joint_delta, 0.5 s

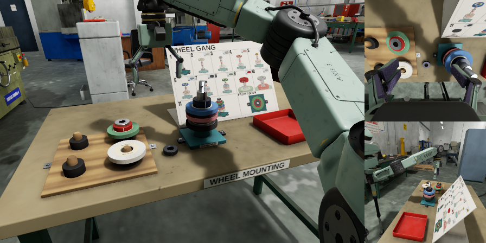R joints 35 114 -78 66 -72 109 -132, 802 21 194, 1 0 -100, -18 -98 0, 112. Torso joints 544. Base. Camera 188 247 359, 81 -40 -42, -45 -89 -3

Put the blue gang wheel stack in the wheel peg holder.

R660512545579532519441500
